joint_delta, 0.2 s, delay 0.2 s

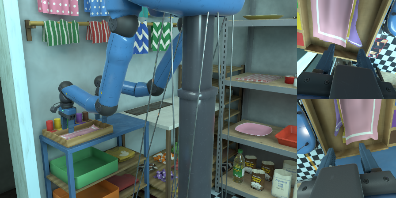R joints -26 22 77 -2 -95 -64, 541 -3 812, 8 0 -100, 100 -1 8, 56. L joints 0 14 89 0 -98 -91, 543 216 811, 8 0 -100, -100 1 -8, 53. Torso joints 678. Base. Camera -734 965 1323, 66 -71 -24, -74 -68 -1

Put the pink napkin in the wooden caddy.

R468427687471436520530 L502425680504450499532 B500500500
